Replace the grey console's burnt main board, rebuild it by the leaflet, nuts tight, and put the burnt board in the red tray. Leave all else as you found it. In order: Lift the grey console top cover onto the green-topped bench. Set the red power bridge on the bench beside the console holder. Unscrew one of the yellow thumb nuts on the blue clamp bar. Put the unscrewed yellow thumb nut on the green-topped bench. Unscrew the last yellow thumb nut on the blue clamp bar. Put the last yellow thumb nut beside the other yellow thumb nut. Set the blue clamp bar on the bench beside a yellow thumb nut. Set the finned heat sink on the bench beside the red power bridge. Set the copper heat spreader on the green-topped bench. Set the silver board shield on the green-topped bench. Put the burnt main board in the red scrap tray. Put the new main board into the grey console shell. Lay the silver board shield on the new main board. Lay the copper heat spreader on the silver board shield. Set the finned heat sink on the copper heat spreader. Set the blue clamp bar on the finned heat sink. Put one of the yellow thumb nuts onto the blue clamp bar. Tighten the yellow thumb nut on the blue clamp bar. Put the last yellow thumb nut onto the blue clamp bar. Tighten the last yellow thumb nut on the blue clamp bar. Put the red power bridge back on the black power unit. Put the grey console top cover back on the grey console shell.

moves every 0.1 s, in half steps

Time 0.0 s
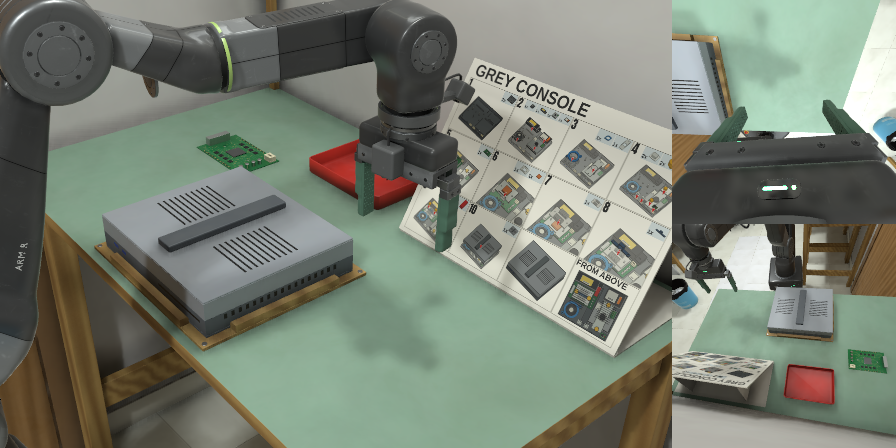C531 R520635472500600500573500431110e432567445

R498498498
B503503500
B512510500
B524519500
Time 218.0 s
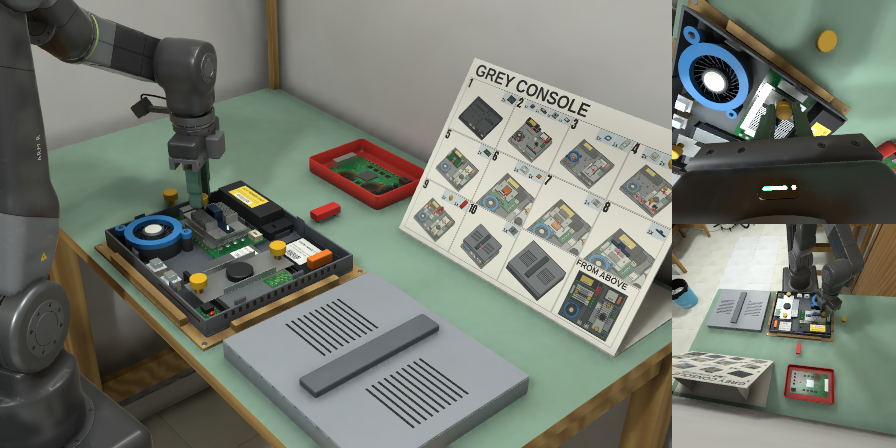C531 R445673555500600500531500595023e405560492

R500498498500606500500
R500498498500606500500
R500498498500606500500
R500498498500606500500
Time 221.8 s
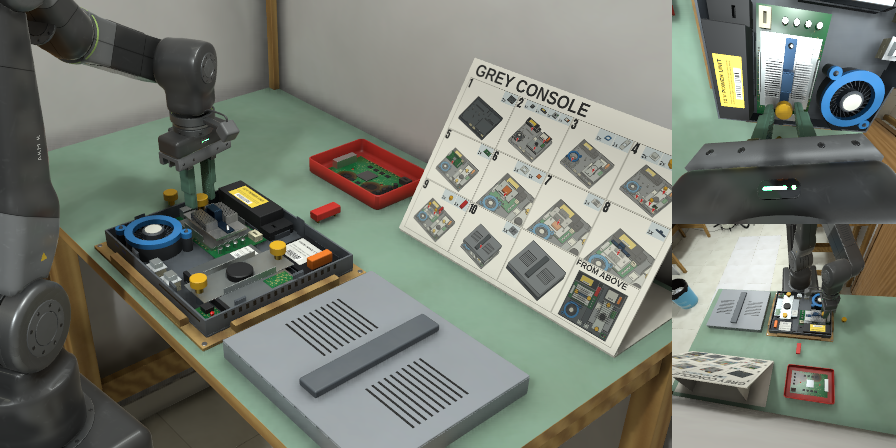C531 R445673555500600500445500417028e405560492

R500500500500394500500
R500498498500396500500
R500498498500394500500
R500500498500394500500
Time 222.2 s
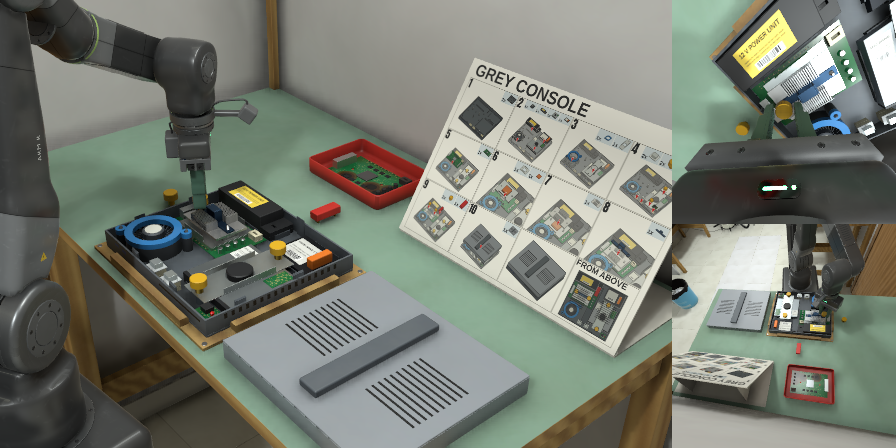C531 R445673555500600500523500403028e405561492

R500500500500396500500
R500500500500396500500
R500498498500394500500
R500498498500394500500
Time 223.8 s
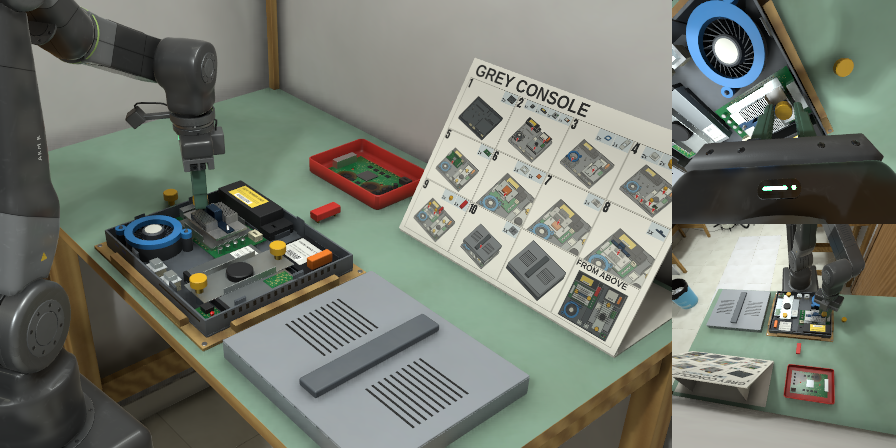C531 R445673556500600500470500595028e405561492

R500498498500442500500
R500498498500468500500
hold
hold
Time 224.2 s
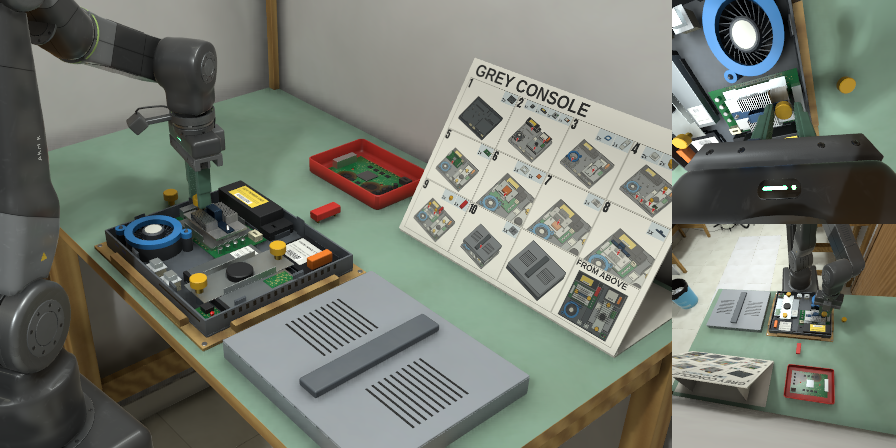C531 R445673555500600500451500587028e405561492

R500500498502500500472
hold
hold
hold
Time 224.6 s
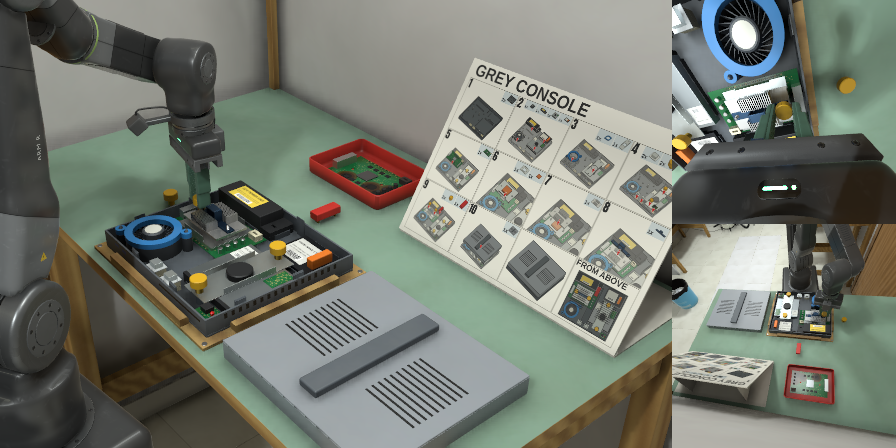C531 R445673555500600500451500587023e405560492

hold
hold
R500498500500520500500
R500498500500542500500
R500498500500564500500
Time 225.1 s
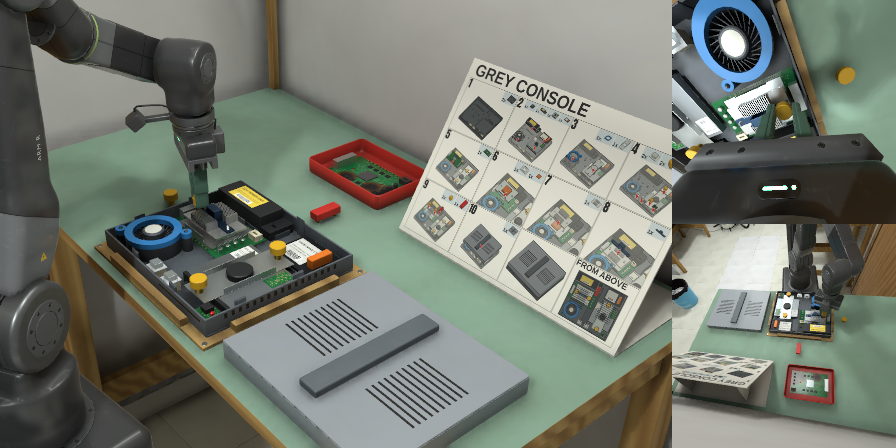C531 R445673555500600500472500596023e405561492

R500498498500582500500
R500498498500590500500
R500498498500592500500
R500498498500592502500
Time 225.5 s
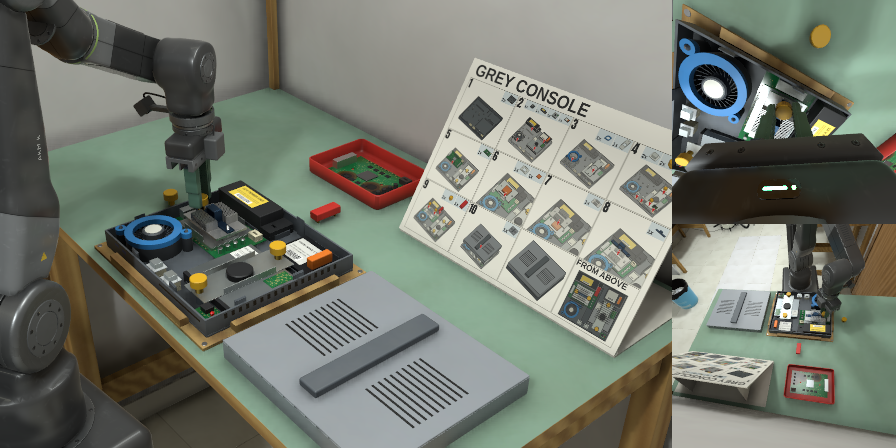C531 R445673555500600500539500592023e405561492

R500498498500590502500
R500498498500590500500
R500498498500592500500
R500498498500592500500
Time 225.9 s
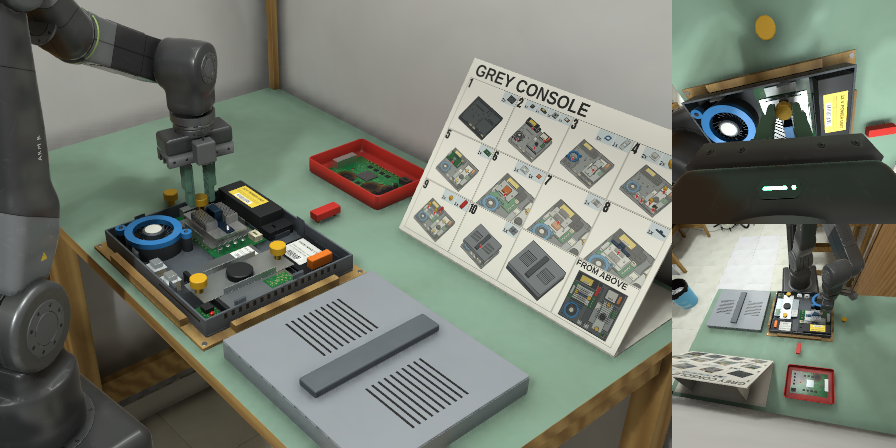C531 R445673556500600500589500545023e405561492

R500498498500590500500
R500498498500590500500
R500498498500590500500
R500498498500586500500
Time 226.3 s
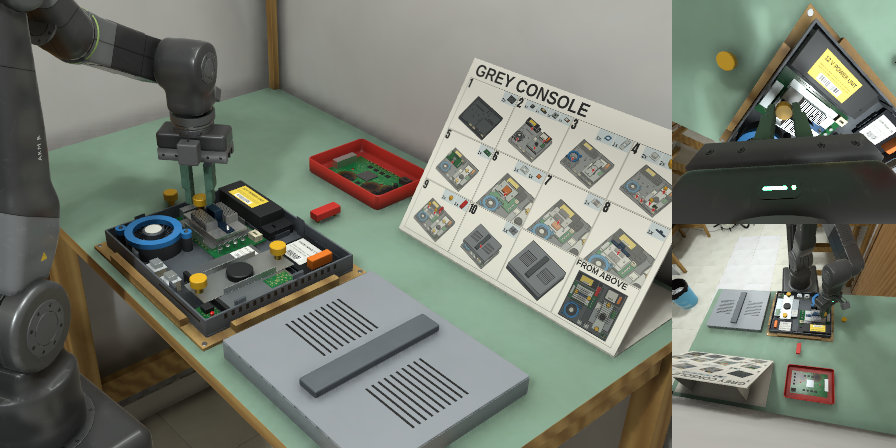C531 R445673555500600500598500478023e405561492

R500498498500582500500
R498498498500582500500
R498498498500582500500
R498498498500580500500
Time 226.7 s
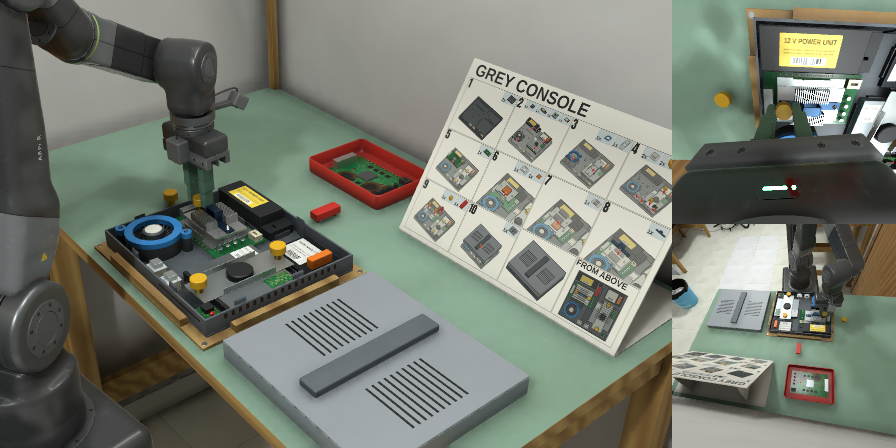C531 R445673555500600500567500425023e405561492

R498498498500580500500
R498498498500582500500
R498498498500582500500
R500498500500582500500
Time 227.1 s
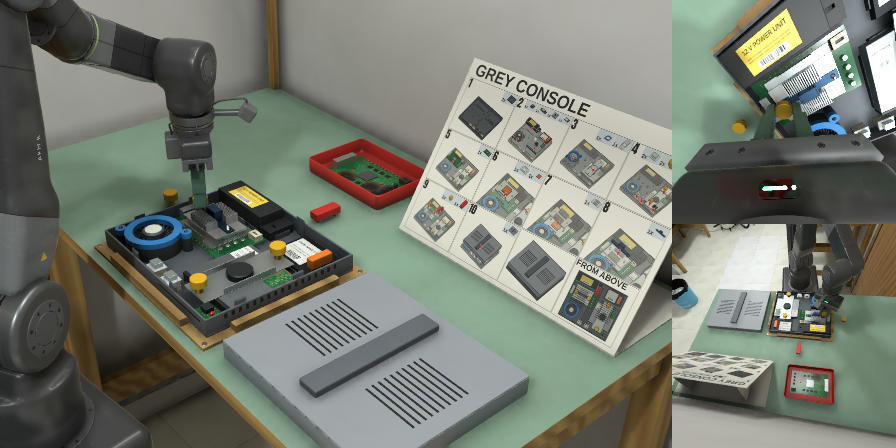C531 R445673555500600500512500401023e405561492

R500498500502582500500
R500498500502584500500
R500498498500580500500
R500500498500564500500
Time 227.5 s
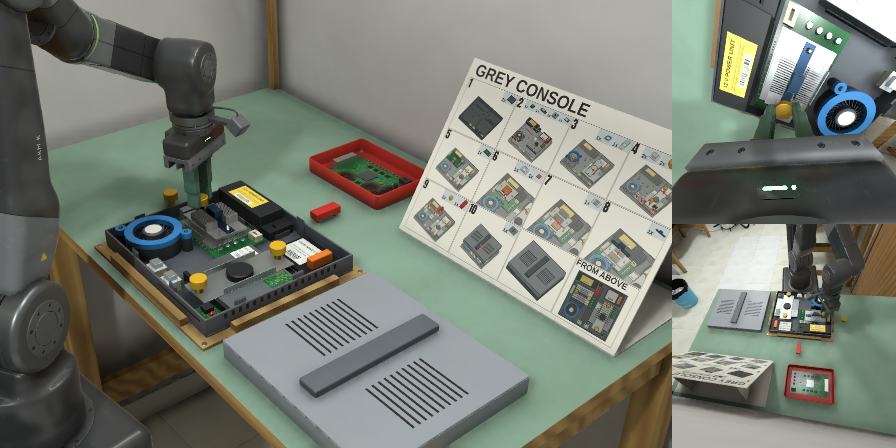C531 R445673555500600500455500411023e405561492

R500500498500548500500
R500500498500526500500
R500500498500510500500
hold
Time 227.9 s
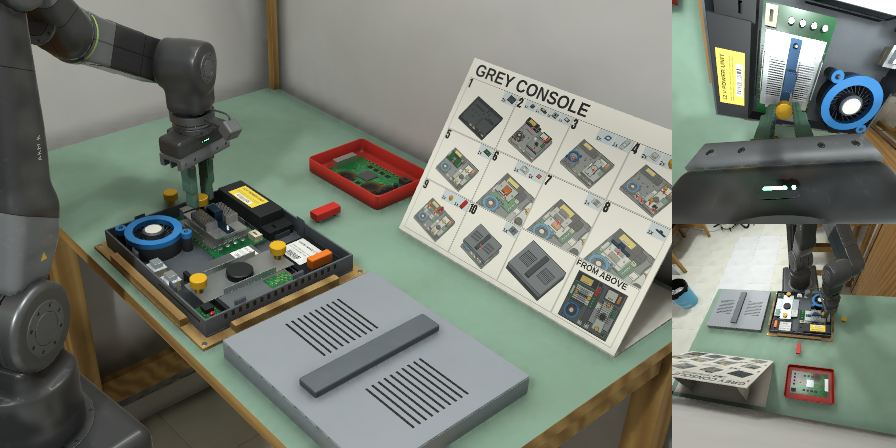C531 R445673555500600500442500419023e405561492

hold
R500500498500502500510
R500500498500502500505
hold
hold
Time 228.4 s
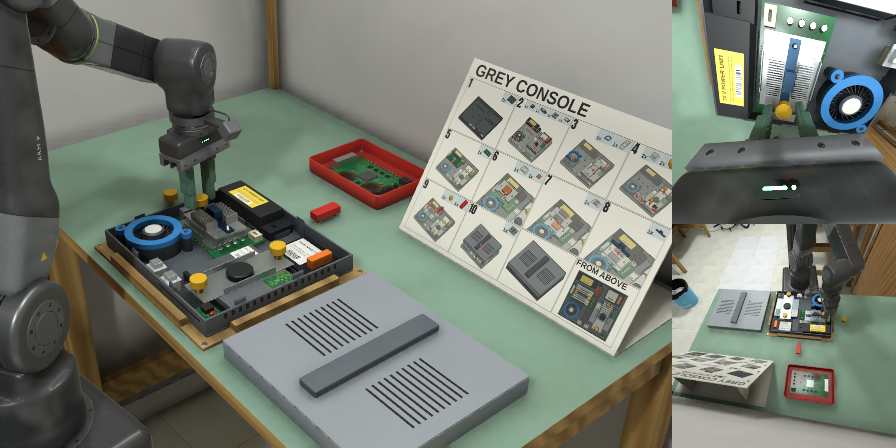C531 R445674555500600500441500419028e405561492

hold
hold
R500486500
R500466500
R500454498500498500500
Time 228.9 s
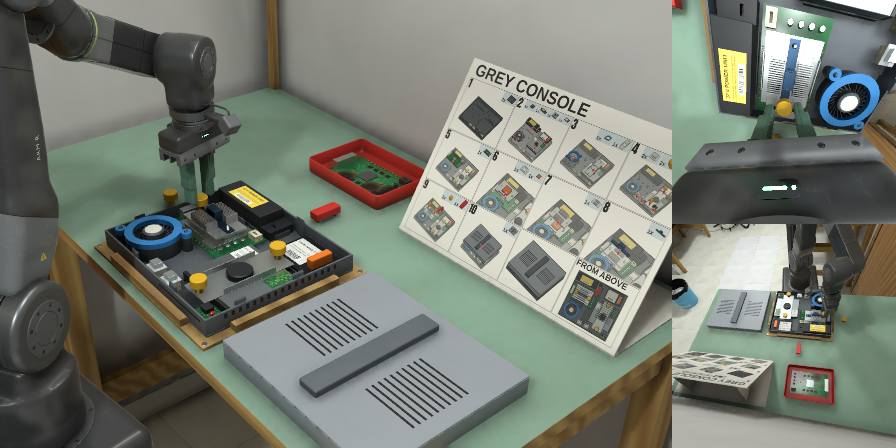C531 R445670556500600500441500419028e404560490

R498454500500494500500
R497466505500478500508
R491480509500456500500
R486492514500434500500
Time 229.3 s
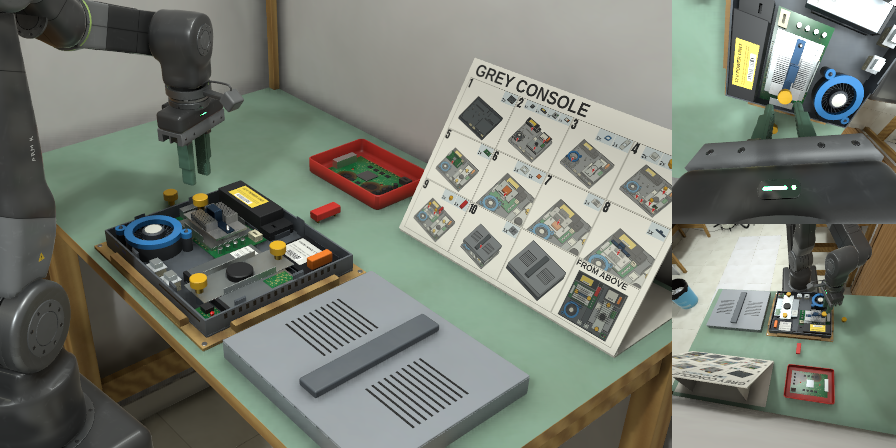C531 R444663557500600500457500410028e403559487

R483498521500414500500
R481498523500404500500
R479498523500402500500
R479500523500402500500
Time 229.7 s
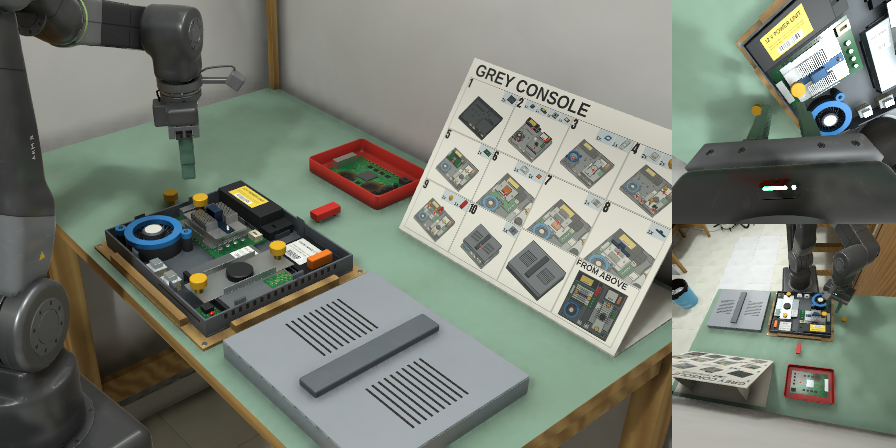C531 R439662562501600500525500403036e402560489

R481500523500402500500
R481500523500402502500
R479498521500402502500
R479500521500400500500
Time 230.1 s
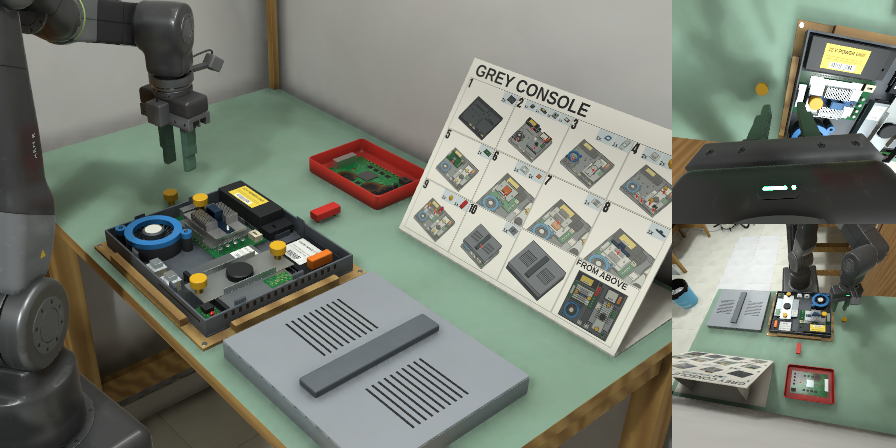C531 R435662567500600500585500447036e402560492

R479500521500400500500
R481498523500404500500
R483498521500408500500
R485502518500418500500
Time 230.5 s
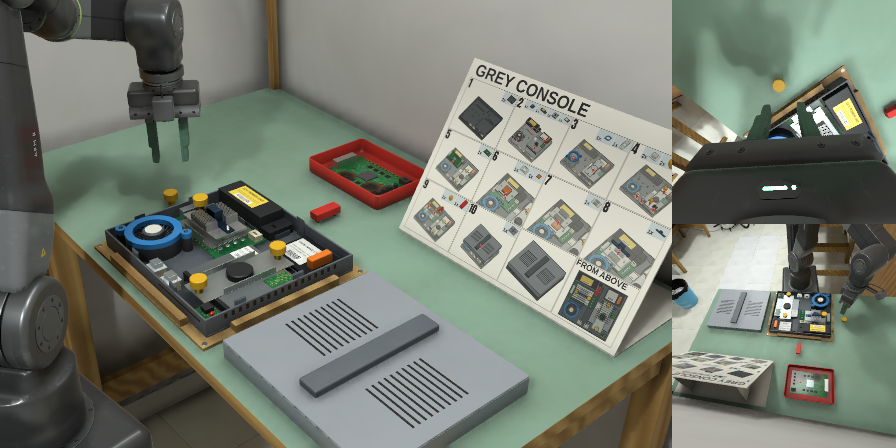C531 R431662572500600500598500519036e401561496

R486508514502434500500
R489520510502452500500
R495536505500472500500
R498540502500486500500
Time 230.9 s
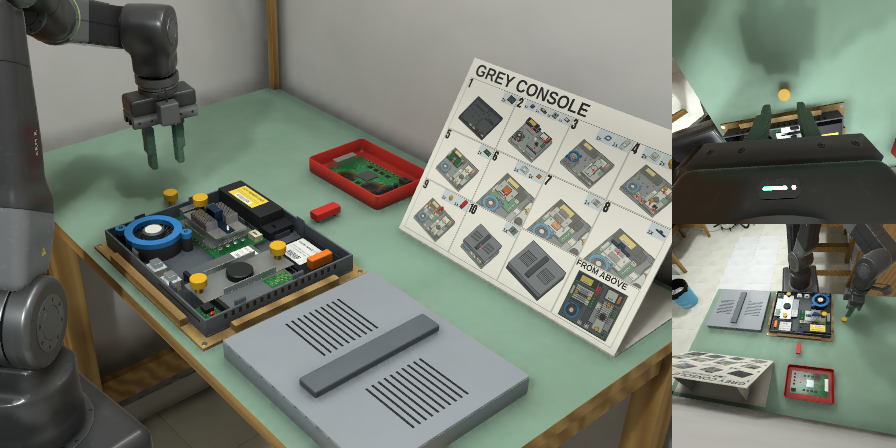C531 R428667575500600500584500554036e401562500

R500532498
R500518498
hold
R500500498
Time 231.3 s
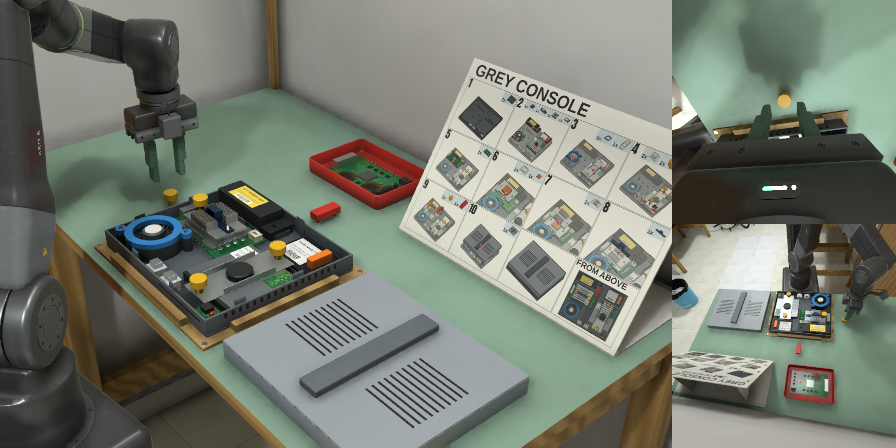C531 R428672575500600500583500556036e401563502

hold
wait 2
R502516498
R502532498
R502538498
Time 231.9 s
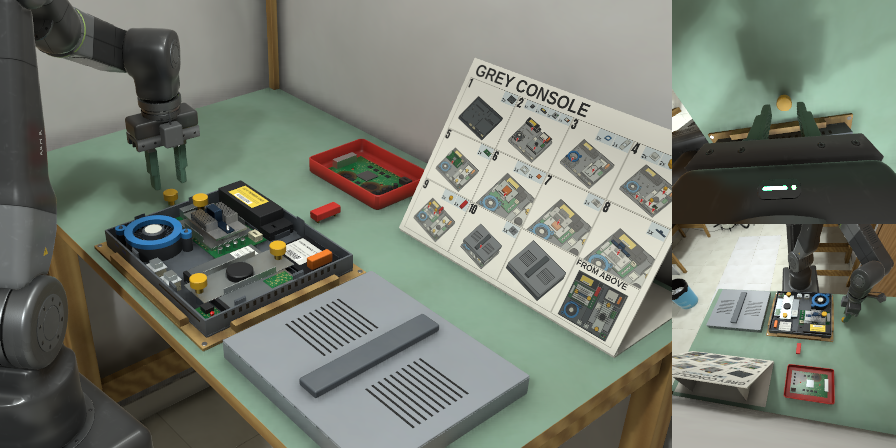C531 R428677575500600500583500556036e401564504

R502534498
R502526498
R500516498
R500506498
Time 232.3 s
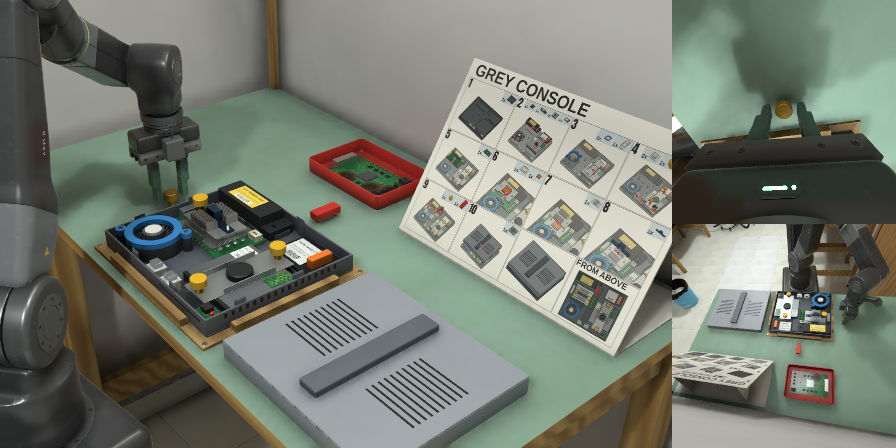C531 R429682575500600500583500556036e402565508

R500502498
hold
R500498498500500500464
hold
hold
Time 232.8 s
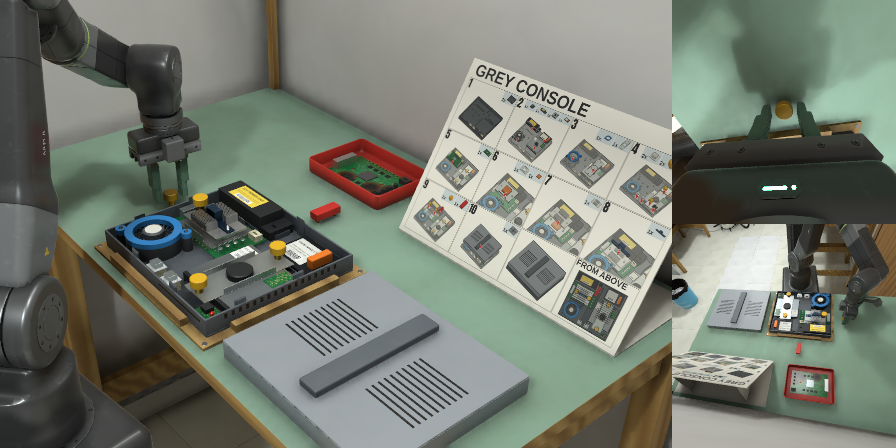C531 R429682575500600500583500556036e402565508

hold
hold
hold
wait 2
R500476498
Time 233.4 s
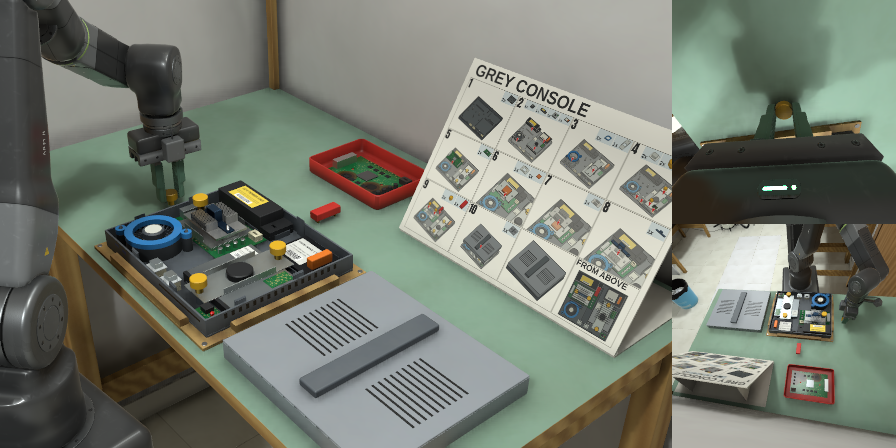C531 R429682575500600500583500556023e402565508

R500450498
R502428498
R503420495500494500500
R513434482500476500500
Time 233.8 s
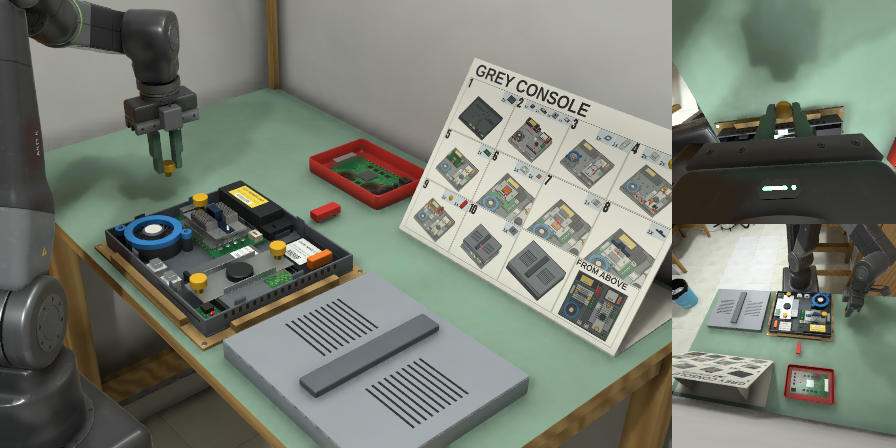C531 R429666574500600500580499560023e401562500

R525458466500458500500
R539480450500434500500
R551494438500414500500
R556498431500406500500
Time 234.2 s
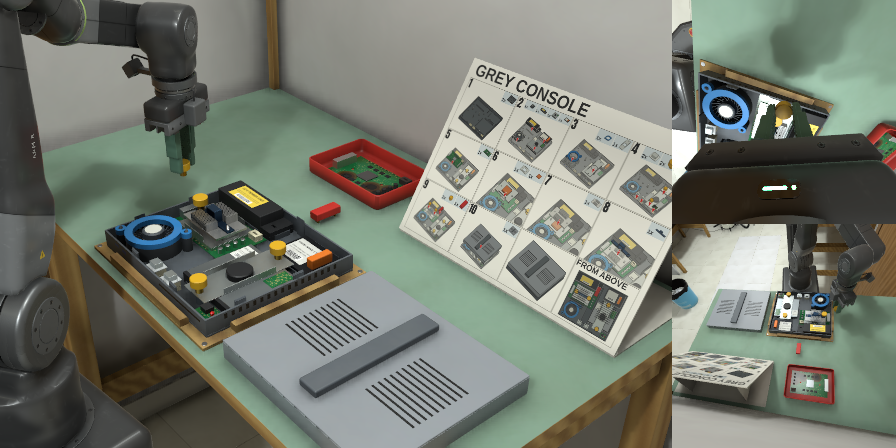C531 R439662563499600501537500593023e402560491

R558500429500402498500
R558500429500402498500
R556500431500404498500
R551502436500412498500
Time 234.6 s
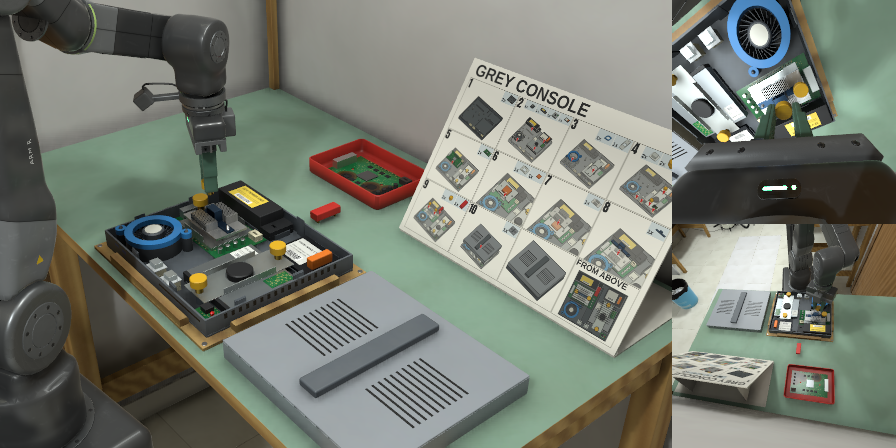C531 R451663547500600501465499594023e403559483

R542506445498426498500
R529522461498446498500
R519536477500466500500
R508536489500484500500
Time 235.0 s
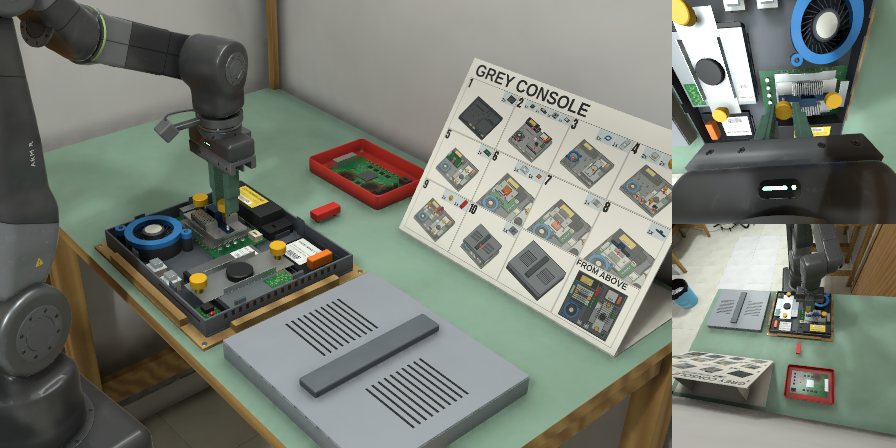C531 R457668540500600500434500575023e405559482

R502524498
R500512500
hold
hold
hold
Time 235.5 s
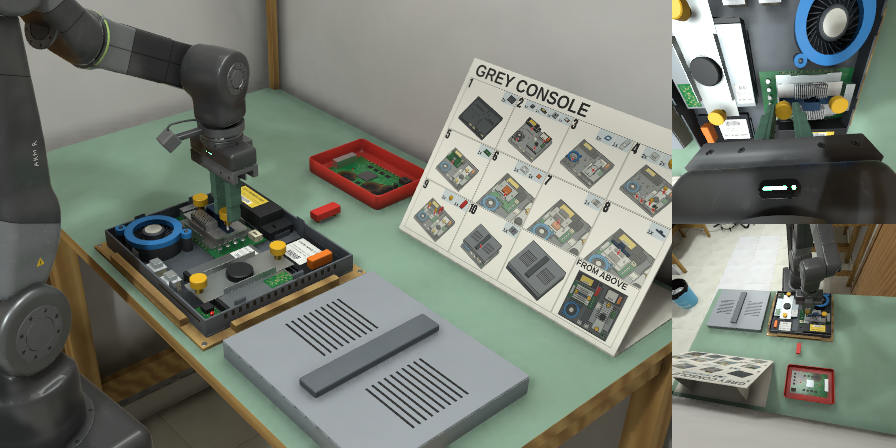C531 R458671540500600500434500575023e406559484

hold
hold
hold
R498500500
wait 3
R500500500
R498500500
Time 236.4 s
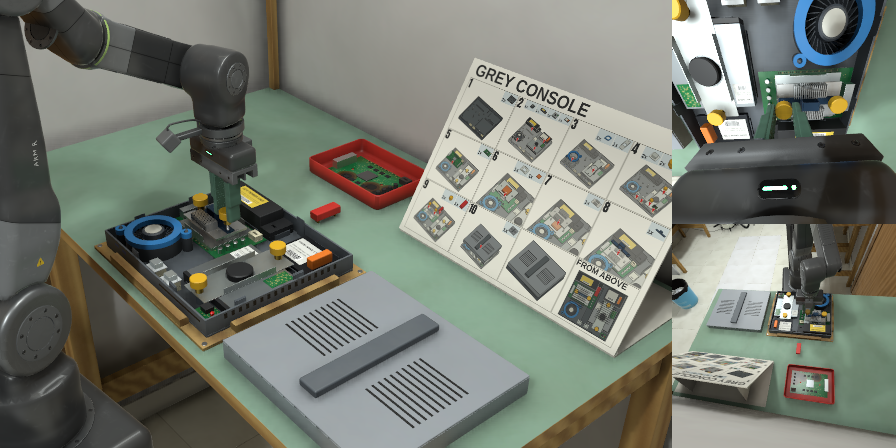C531 R457671540500600500434500575023e406559484

R498502500
R500506500
R500508500
R500508498
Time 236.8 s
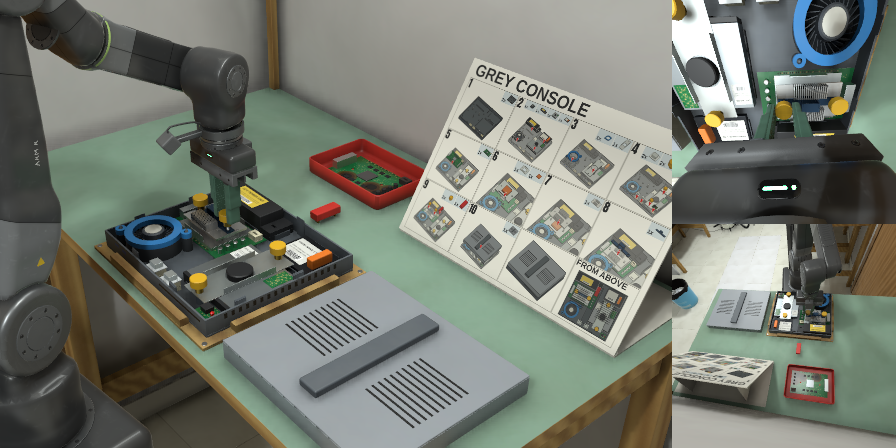C531 R457672540500600500434500575023e406559485

R500508498
hold
R500500500
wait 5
R498500500500502500500
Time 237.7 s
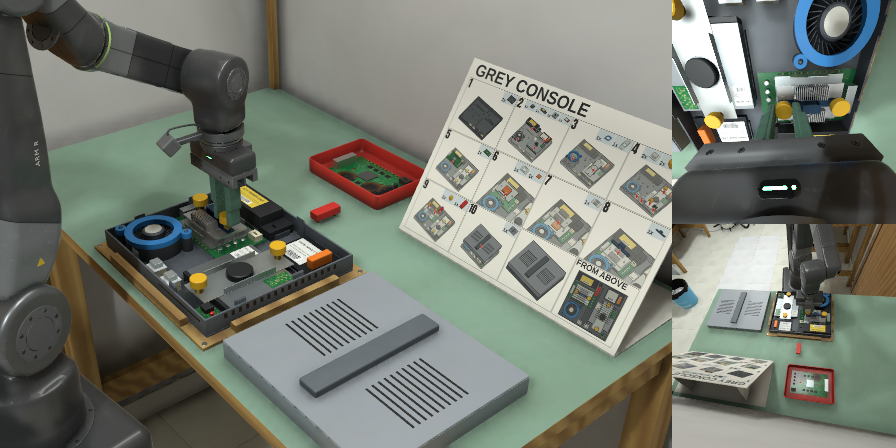C531 R457673540500600500434500575023e407559485

R498500500500522500500
R498500500500546500500
R498500500500574500500
R498500500500596500500
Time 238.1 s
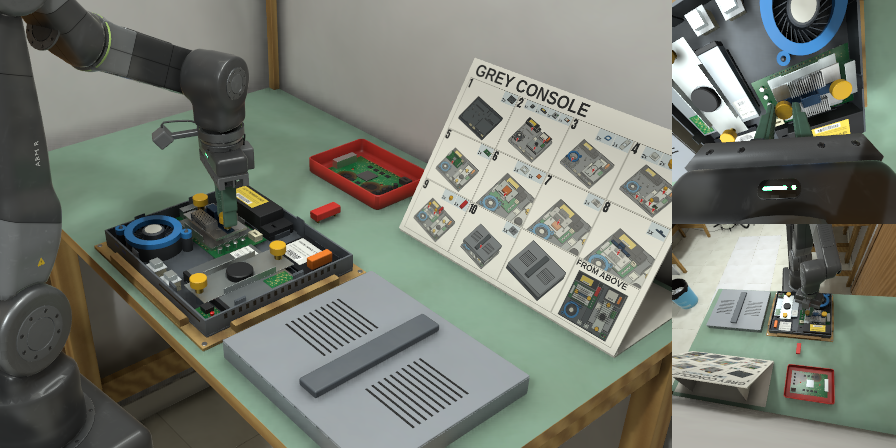C531 R457673540500600500471500596023e407559485

R498500502500604500500
R498500502500606500500
R498500502500608500500
R498500502500608500500
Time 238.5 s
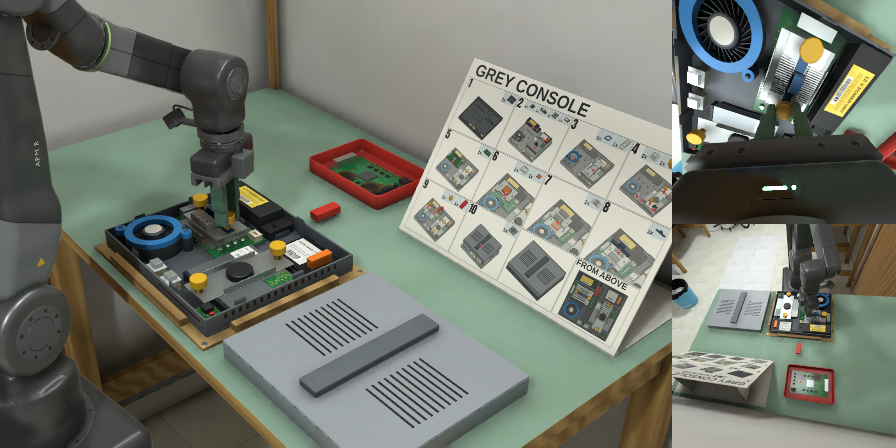C531 R457673540500600500550500587023e407559485

R498500502500606500500
R498500502500606500500
R498500502500606500500
R498500502502606500500
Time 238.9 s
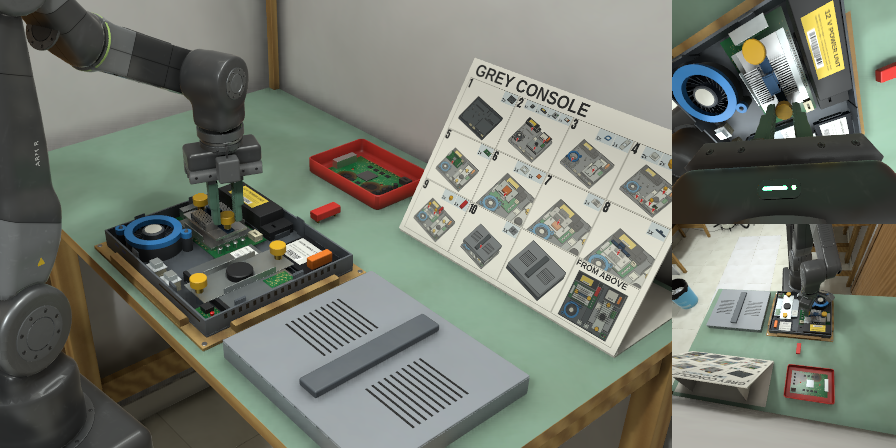C531 R457673540500600500597500524023e406559485

R498500502502608500500
R498500502502608500500
R498500502502606500500
R498500502502606500500
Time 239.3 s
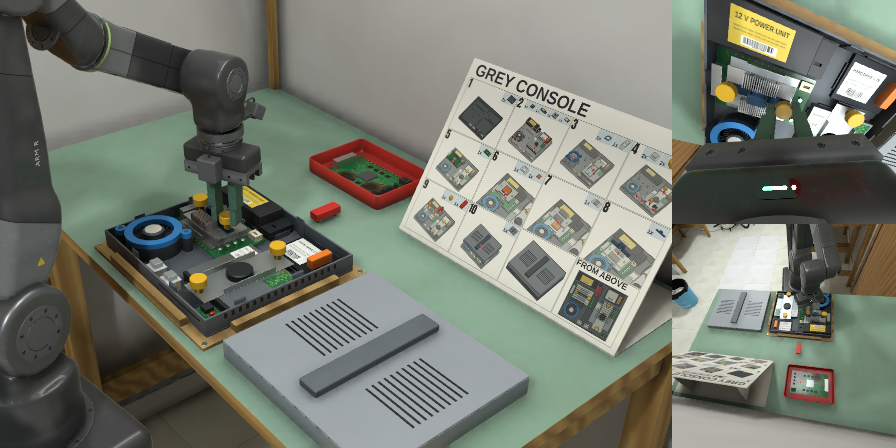C531 R457673540500600500584500446023e406559485

R500500502502606500500
R500500502500606500500
R500500502500608500500
R500500502502608500500
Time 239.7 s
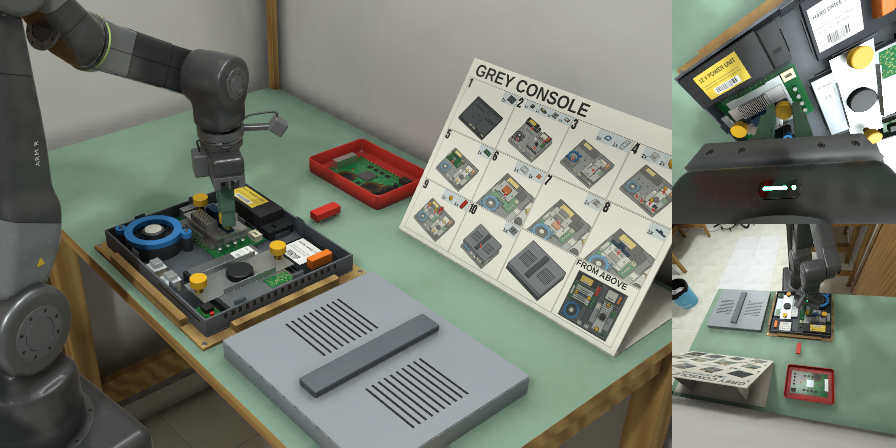C531 R457673540500600500518500402023e407559485

R500502502500606500500
R500502502500606500500
R500502502500608500500
R500502502500608500500
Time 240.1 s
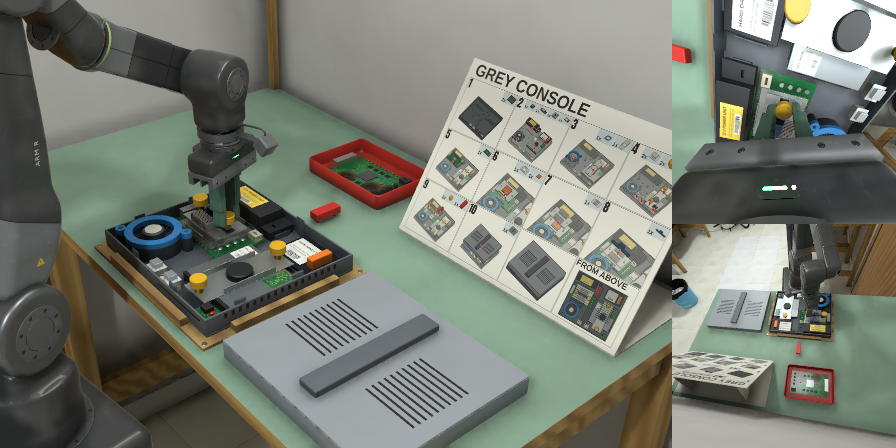C531 R457673540500600500441500419023e407559486

R500502502500606500500
R500502502500606500500
R500502500500606500500
R500502500500602500500
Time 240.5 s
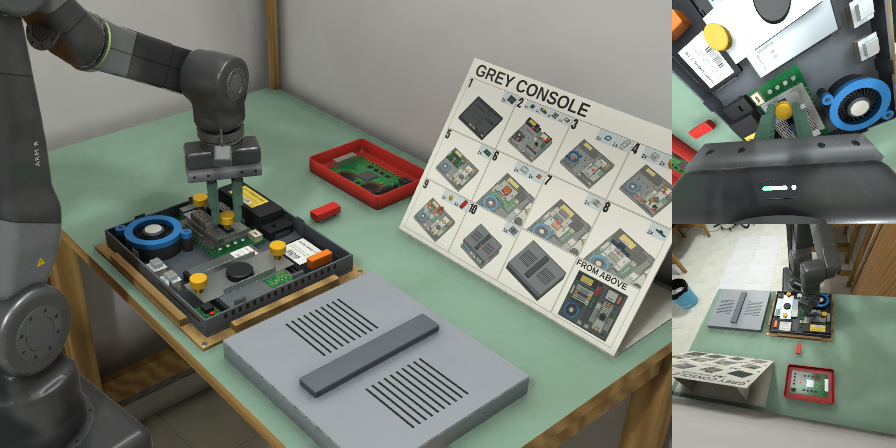C531 R457673540500600500401500486023e407559485

R500502500500584500500
R500502500500562500510
R500502500500534500506
hold
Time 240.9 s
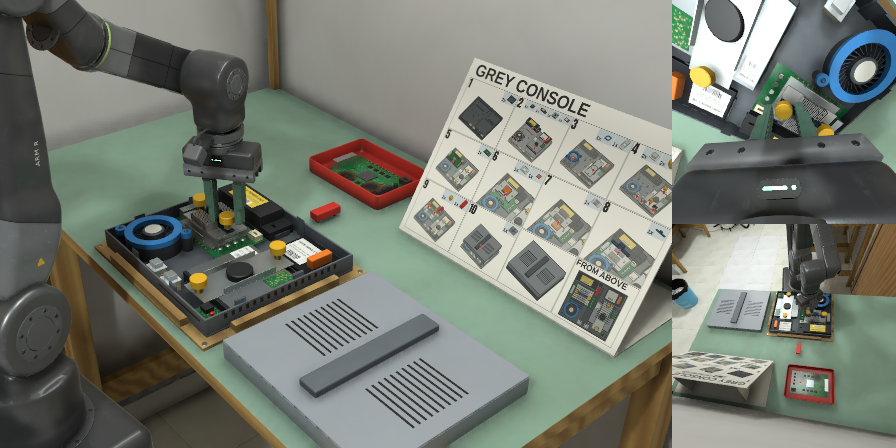C531 R457673540500600500403500524033e407559485

hold
hold
hold
hold
hold
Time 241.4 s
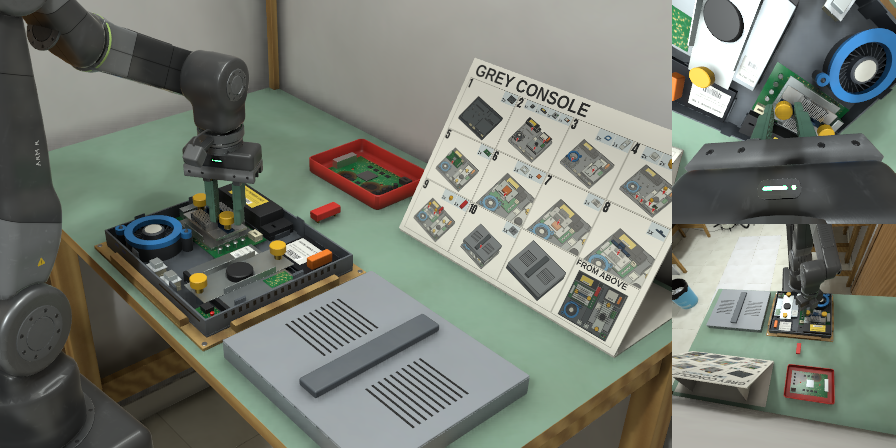C531 R457673540500600500403500524029e407559486

R500498500500478500500
R500498500500452500500
R498500498500426500500
R498500498500404500500
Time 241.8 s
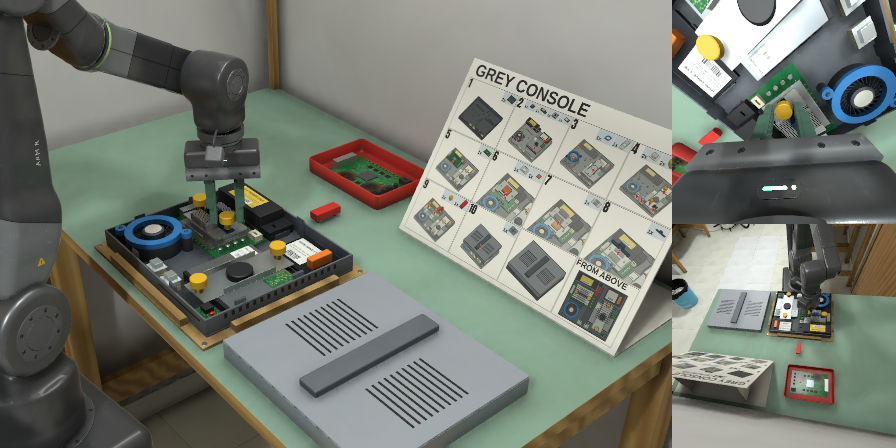C531 R457673540500600500402500480029e407559486

R500498498500396500500
R500498500500394500500
R500500500500394500500
R500500498500394500500
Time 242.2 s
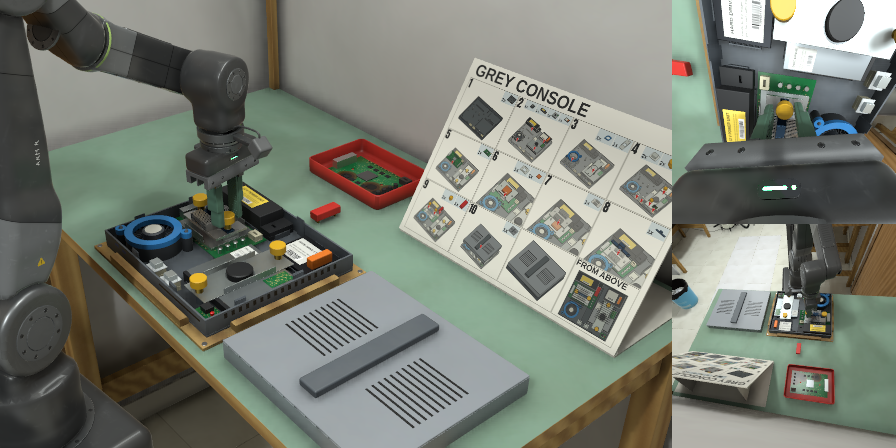C531 R457673540500600500447500415029e407559486

R500500498500394500500
R500498498500394500500
R500498500500394500500
R500500500500394500500
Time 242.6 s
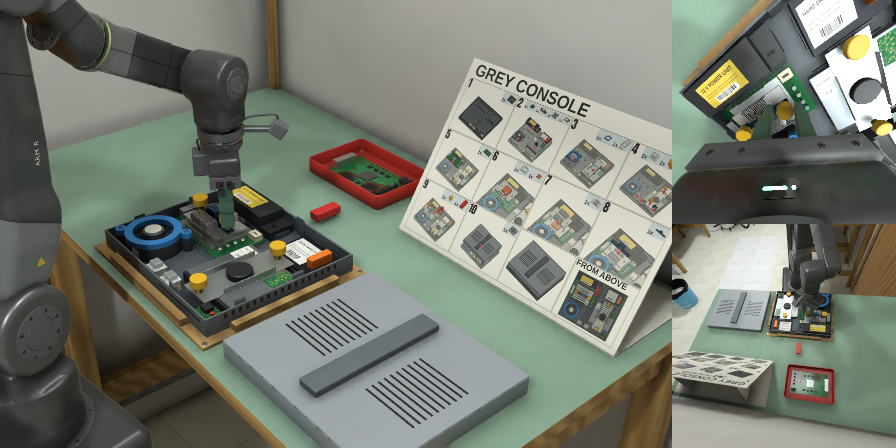C531 R457673540500600500526500403029e407559486

R500500498500394500500
R498500498500394500500
R498498500500394500500
R498498500500394500500
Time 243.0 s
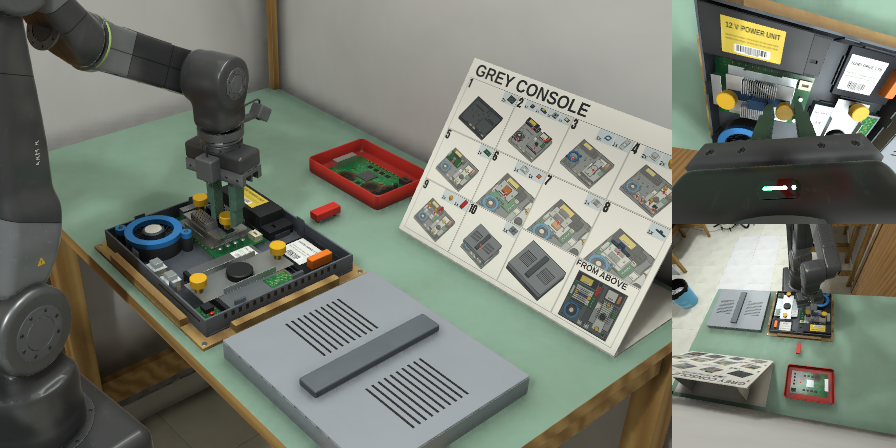C531 R457673540500600500588500453028e407559486

R498500498500394500500
R498500498500394500500
R500498498500394500500
R500498500500394500500
